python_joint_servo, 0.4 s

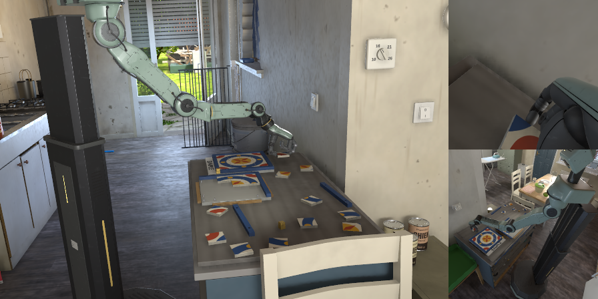R joints 26 37 49 -15 -51 24, 729 -346 48, 0 -1 -100, 71 -71 1, 31, tips 21 21 133, 21 90 133, 8 53 76, -14 51 68. Torso joints 787. Base. Camera -811 -1398 617, 70 65 -27, 67 -74 -5
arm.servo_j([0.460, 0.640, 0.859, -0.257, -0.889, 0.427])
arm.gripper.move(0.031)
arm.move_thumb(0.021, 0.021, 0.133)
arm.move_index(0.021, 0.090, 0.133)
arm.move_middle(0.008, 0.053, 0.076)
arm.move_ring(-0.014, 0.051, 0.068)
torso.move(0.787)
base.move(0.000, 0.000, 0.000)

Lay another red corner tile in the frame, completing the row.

arm.servo_j([0.454, 0.452, 1.251, -0.361, -1.163, 0.621])
arm.gripper.move(0.017)
arm.move_thumb(0.021, 0.028, 0.131)
arm.move_index(0.022, 0.084, 0.131)
